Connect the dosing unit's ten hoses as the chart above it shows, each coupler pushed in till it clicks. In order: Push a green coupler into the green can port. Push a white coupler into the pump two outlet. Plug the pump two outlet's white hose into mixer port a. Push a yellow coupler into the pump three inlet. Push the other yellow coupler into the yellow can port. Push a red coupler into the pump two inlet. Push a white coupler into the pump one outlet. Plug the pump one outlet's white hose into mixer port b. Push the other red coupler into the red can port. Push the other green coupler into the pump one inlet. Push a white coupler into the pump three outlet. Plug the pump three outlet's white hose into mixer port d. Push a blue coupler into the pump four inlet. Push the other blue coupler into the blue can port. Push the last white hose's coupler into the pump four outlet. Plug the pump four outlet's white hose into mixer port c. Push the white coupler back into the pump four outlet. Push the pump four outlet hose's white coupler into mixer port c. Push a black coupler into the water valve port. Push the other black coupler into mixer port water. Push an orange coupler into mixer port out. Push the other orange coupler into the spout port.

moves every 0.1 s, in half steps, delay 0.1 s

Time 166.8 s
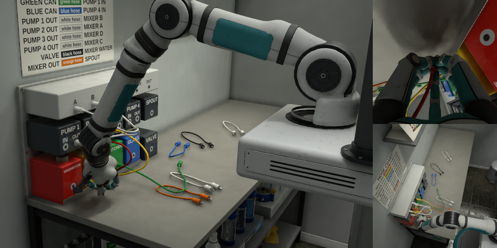C517 R440651564496581559492441580012t500486647i512496646m507510646r491512647l484495646e497516505

R499464496526496503500t500526481i466511471m480472472r521471472l533511473
R497448490537492509500i465511470m480472471r521470471
R495442485546488515500m480472471l533511473
R483452477548480526500
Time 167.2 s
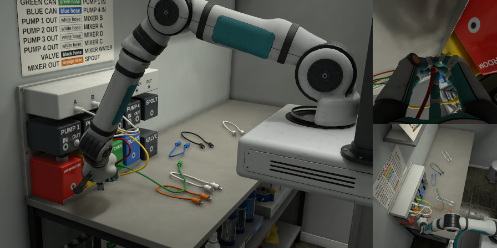C517 R440642563490566575491425565010t500488646i511497646m507510646r492512646l485495646e496513501

R472472466543472535500r520469471
R471502464534468542500
R475530470523464549500
R484552479511464551500
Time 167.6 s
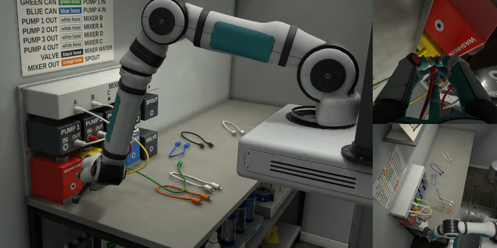C517 R432638556459536584504409541010t500488646i511497646m507510646r492512646l485495646e493518495

R493560489501466549500
R500552494496472541500
R503538497493480530500r521470471l533511473
R504520499496490518500
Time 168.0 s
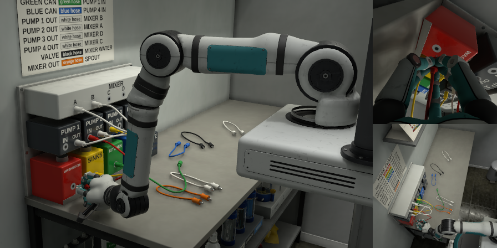C517 R429649553433517572525413543010t500488646i511497646m507510646r492512646l485495646e491537501

hold
R504500501
hold
hold
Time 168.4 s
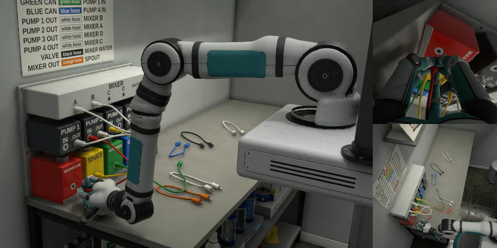C517 R429651553430515570528415545010t500488646i511497646m507510646r492512646l485495646e492542502

hold
R503498503
hold
R503498503
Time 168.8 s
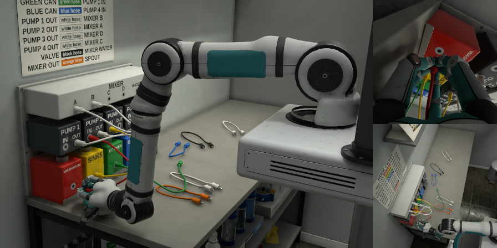C517 R429651553430515570528415545010t500488646i511497646m507510646r492512646l485495646e492542503

hold
R502498501
hold
hold
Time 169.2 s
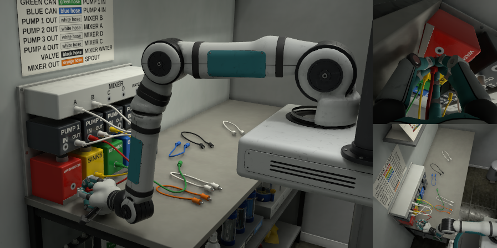C517 R429651553430515570527415545010t500488646i511497646m507510646r492512646l485495646e492542503

hold
hold
hold
R502498501492498505500
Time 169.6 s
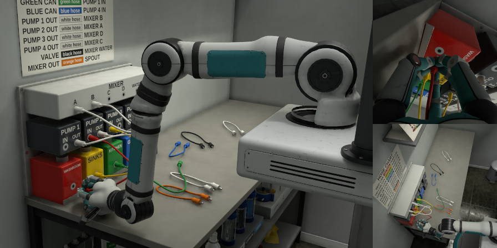C517 R429651553430515570527415545010t500488646i511497646m507510646r492512646l485495646e492542503

R499498502484496513500
R499496504481498517500
R499498502479498516500
R499498502480496514500
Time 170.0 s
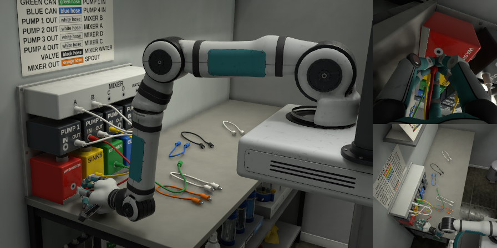C517 R429651554427516567534424555010t500488646i511497646m507510646r492512646l485495646e493541504

R499498502484496513500
R501496503491498507500
R502498501497500503500
hold
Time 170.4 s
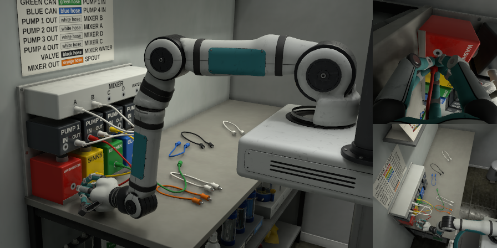C517 R428651554425517564538432563010t500488646i511497646m507510646r492512646l485495646e494540506

hold
hold
hold
hold
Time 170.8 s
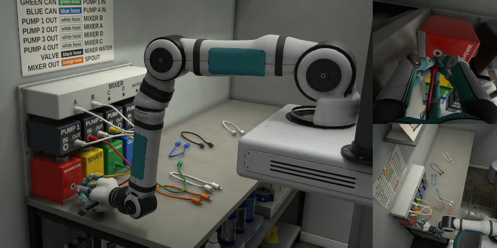C517 R428651554425517564538432563010t500488646i511497646m507510646r492512646l485495646e494540506

R501498503500502500500
R499498504500504500500
R497498501500504500500
R499498502
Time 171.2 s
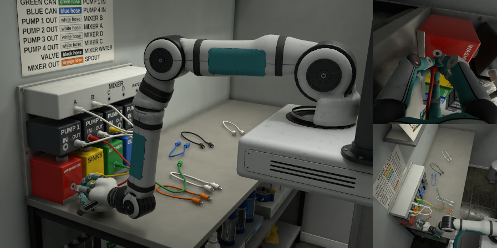C517 R427651554426517565539432562010t500488646i511497646m507510646r492512646l485495646e493540506

R499498504500502500500
R498498506500504500500
R496498505
R494498504500500500500
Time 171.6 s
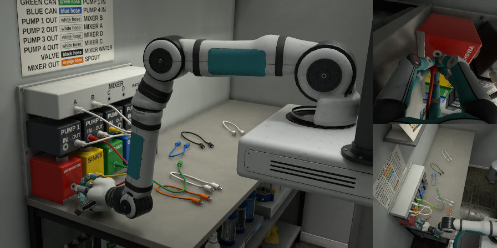C517 R426651555428517567540432561010t500488646i511497646m507510646r492512646l485495646e493540505

R493498506
R493498506
R496498505
R493498506
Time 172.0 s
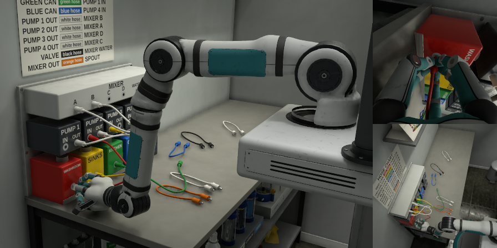C517 R425651555427517566540432561010t500488646i511497646m507510646r492512646l485496646e493541505

R491498507
R488498509
R491498507
R488498509
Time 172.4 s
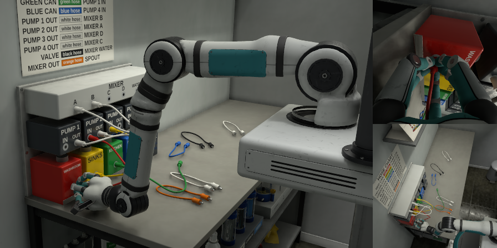C517 R424651556427518566540432561010t500488646i510497646m507510646r492512646l485496646e493541505

R486496510
R483496511
R481496510
R486496508
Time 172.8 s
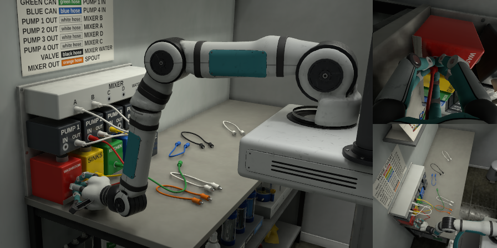C517 R423651557428518567540432561010t500488645i510497646m507510646r492513646l485496646e493542505

hold
hold
R499496504t500521485i470509475m482475475r519472474l530509476
R507494498500500500500t500506493i488504489m493489489r508487488l514504489
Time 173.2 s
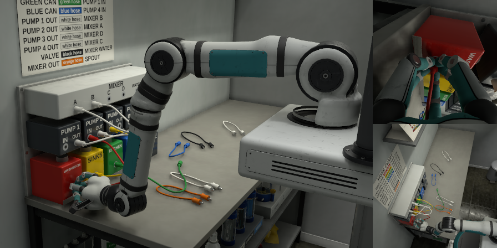C517 R423651557428518567540432561010t500488645i510497646m507510646r492513646l485496646e493542505

R510494497t500488500i510496499m506508499r495505498l493498499
R510492497t500483501i518494501m511515501r490513500l486495501
R512490496t500481502i520494502m512517502r489514501l484495502
R510490497t500490501i513496502m508511502r490513502
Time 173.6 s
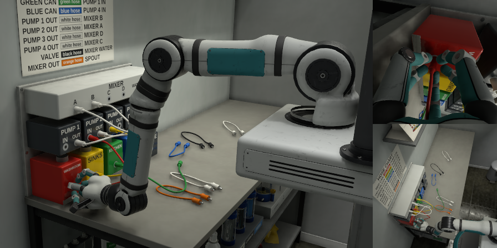C517 R423650556428518567539432561032t500474646i521493645m514519645r487520645l477492645e493540505

Rt500497501i505498501m503504501r493508502l496499501
Rr495505501
Rt500501500l501500500
Ri499500500m499499500r499500500
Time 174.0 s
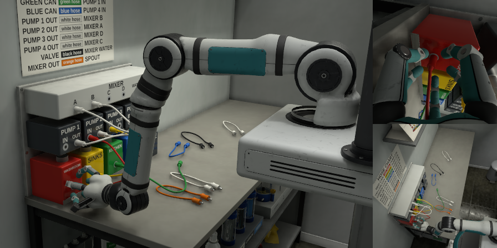C517 R424649556428518567540432561051t500468647i530490647m519526647r478530647l470490647e493539505

R503496497500502500500t500502500i499501500r500501500l502501500
R502488482497506497500t500505500i495502500m497496500r503496500l505502500
R501476462489510494500m497496500r506493500
R501462439481518493500t500505500i495502500m497496500r507490500l505502500
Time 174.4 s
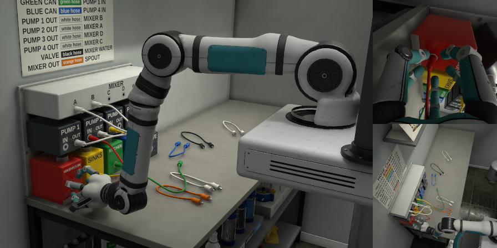C517 R424648553430521568540432561046t500472647i527491647m517524647r479529647l472491647e492537503

R510454427476526491500t500503499i496501498m497496498r503496498l505501498
R541448440472538490500t500511495i485505493m491487493r508489493l516505493
R573448463465548490500t500501500i499500500m500499500r501498500l501500500
R592452482462552494500t500502499i496501499m498497499r503496499l503501499
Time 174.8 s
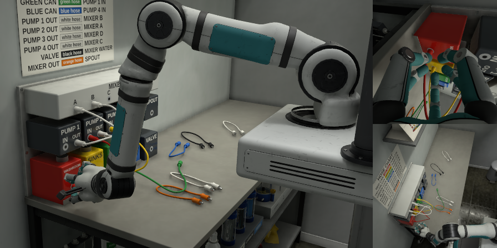C517 R430638540449539577550441563024t500480644i518494643m511515643r487518643l483494643e491519489

R596454494462554499500t500507497i491503495m494492495r507490495l509503495
R594458498463556501500t500497502i504499502m502504502r499501502l495499502
R592460499462554505500
R589462503462554510500
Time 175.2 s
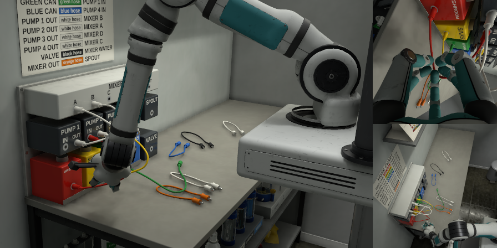C517 R451630538479561576574459553021t500480645i517495643m510514643r489515644l483495644e498498485

R583464507465556513500
R579466512467556516500l499499501
R576468515468554518500
R572470520470554519500
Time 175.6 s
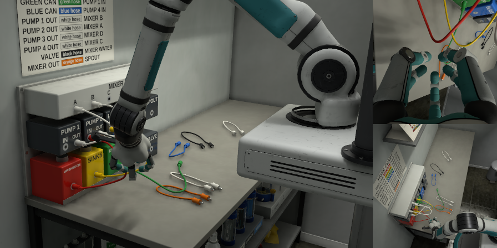C517 R469623539499578562594480527032t500476647i523493646m514520646r486519647l477493647e510483489

R568474525473556522500
R566476528475556523500
R564476530477554523500
R558478528481550523500
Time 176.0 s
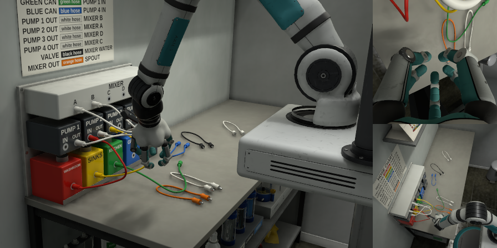C517 R484618543507590543599498488032t500476647i523493646m514520646r486519647l477492647e522473495

R551482523486544520500
R538486518490534516500
R526490511492524510500
R512494507496512505500
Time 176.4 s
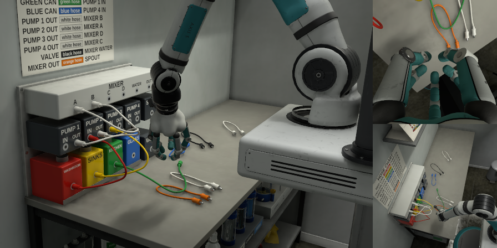C517 R493614547505594532591509459032t500476647i523493646m514520646r486519647l477492647e533467500

R506498502
hold
hold
hold
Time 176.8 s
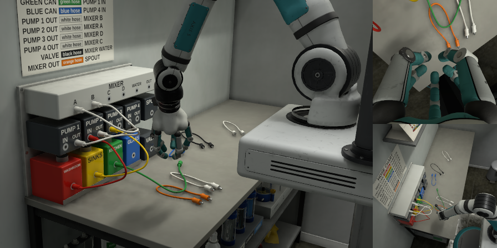C517 R494614548505595531589510456032t500476647i523493646m514520646r486519647l477492647e534466500

hold
R504498499
hold
R503500499
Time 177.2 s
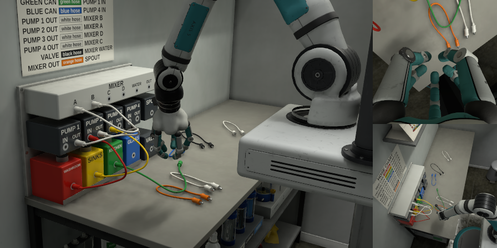C517 R494614548505595531589510456032t500476647i523493646m514520646r486519647l477492647e534466500

hold
hold
hold
B500494500
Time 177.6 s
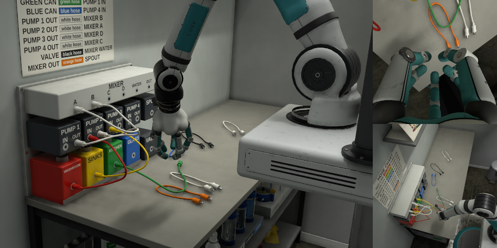C517 R494614547505595531589510456032t500476647i523493646m514520646r486519647l477492647e534466500

B500484500
B500473500
B500463499
R505498504 B500453499
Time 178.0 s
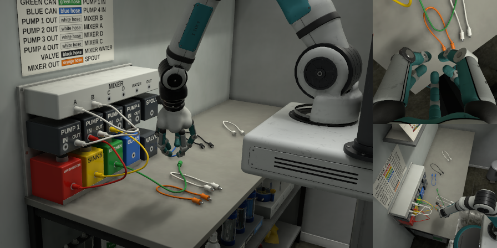C517 R498614555505595532589510456032t500476647i523493646m514520646r486519647l477492647e537466506

B500446499
B500441499
B499437499
B499435499
